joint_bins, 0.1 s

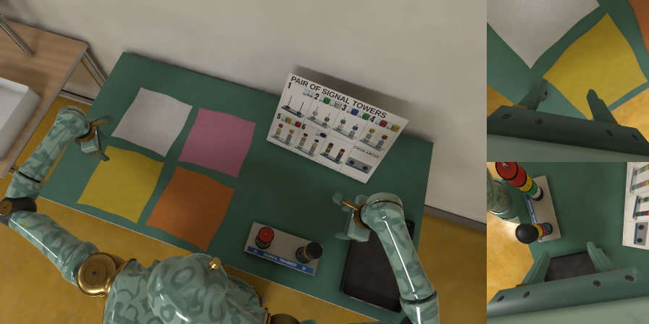R joints 130 70 -95 109 157 -124 -4, 439 -329 1078, 1 17 -99, 100 0 1, 72. L joints 101 82 -84 92 130 -113 -8, 459 515 947, 3 -5 -100, -82 -57 1, 76. Torso joints 251. Base. Camera 193 -110 2005, 33 12 -94, 32 -95 0

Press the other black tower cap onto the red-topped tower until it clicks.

128 128 128 128 128 128 128 167 123 127 128 116 122 134 110 177 128 128 128 128
